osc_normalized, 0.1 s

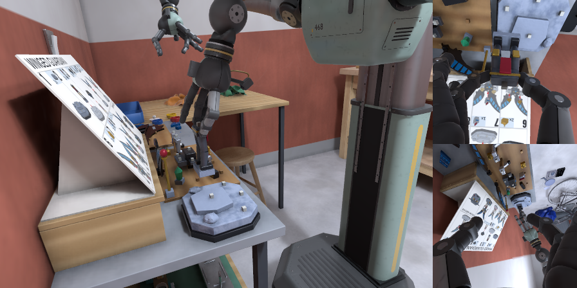R 519 -349 346, 17 56 -81, -95 31 1, 65, tips 0 -43 145, 23 101 131, 0 40 147, -23 101 131. L 563 92 183, 34 -1 -94, 1 100 0, 32, tips 0 26 144, 23 -77 145, 0 -25 146, -23 -77 145. Base. Camera 706 629 345, -29 -89 -34, -94 34 -8

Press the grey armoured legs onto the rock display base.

[0.000, 0.000, 0.000, 0.000, 0.000, 0.000, -0.02, 0.000, 0.000, 0.000, 0.000, 0.000, 0.000, 0.000, 0.000, 0.000, 0.000, 0.000, 0.000, 0.007, 0.099, -0.013, 0.000, 0.000, 0.000, 0.72, 0.000, 0.000, 0.000, 0.000, 0.000, 0.000, 0.000, 0.000, 0.000, 0.000, 0.000, 0.000, 0.000, 0.000, 0.000]
